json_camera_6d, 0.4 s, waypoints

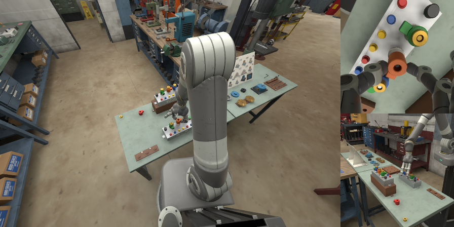R 65 45 880, -4 58 82, -87 -42 26, 29, tips 0 -27 176, 30 99 175, 0 25 178, -30 97 176. Base. Camera 867, 0 -59 -81
{"arm": {"position": [0.065, 0.045, 0.880], "rotation": [-0.495, 0.699, -0.516, -0.868, -0.425, 0.258], "gripper": 0.029, "thumb": [0.000, -0.027, 0.176], "index": [0.030, 0.099, 0.175], "middle": [0.000, 0.025, 0.178], "ring": [-0.030, 0.097, 0.176]}, "base": [0.000, 0.000, 0.000]}

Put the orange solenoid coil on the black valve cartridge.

{"arm": {"position": [0.065, 0.051, 0.888], "rotation": [-0.495, 0.699, -0.515, -0.868, -0.425, 0.257], "gripper": 0.015, "thumb": [0.000, -0.012, 0.171], "index": [0.030, 0.099, 0.175], "middle": [0.000, 0.002, 0.169], "ring": [-0.030, 0.097, 0.176]}, "base": [0.000, 0.000, 0.000]}
